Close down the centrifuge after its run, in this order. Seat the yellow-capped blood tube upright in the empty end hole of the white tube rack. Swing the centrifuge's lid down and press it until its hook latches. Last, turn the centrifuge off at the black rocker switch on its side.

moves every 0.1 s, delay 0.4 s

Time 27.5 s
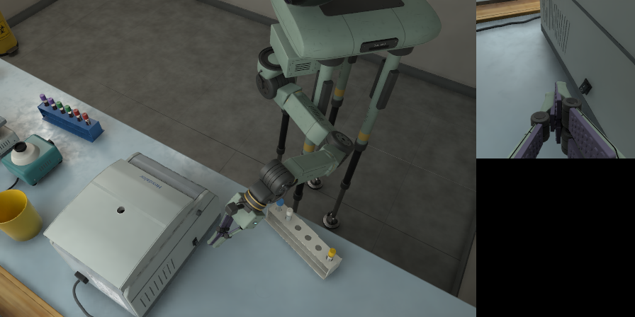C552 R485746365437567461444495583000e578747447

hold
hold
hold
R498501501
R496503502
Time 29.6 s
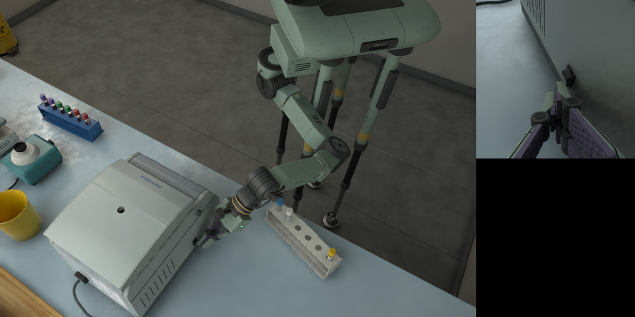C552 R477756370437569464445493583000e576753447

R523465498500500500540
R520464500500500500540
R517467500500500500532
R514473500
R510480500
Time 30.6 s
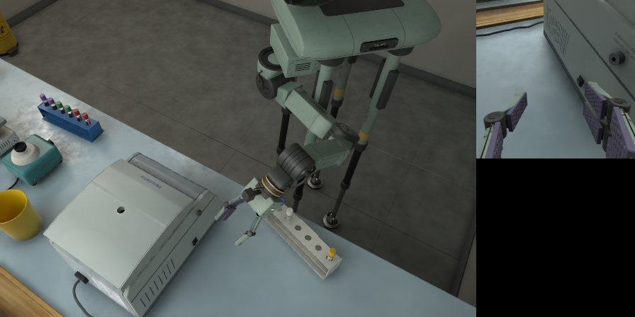C552 R496729368437569464445493583070e580738449

hold
hold
hold
hold
hold
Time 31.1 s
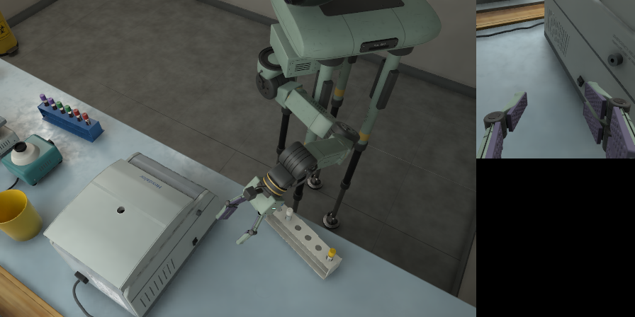C552 R496728368437569464445493583070e580737449

hold
hold
hold
hold
hold
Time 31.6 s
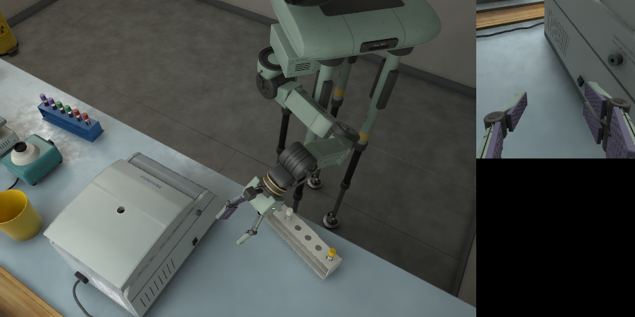C552 R496728368437569464445493583070e580737449

done
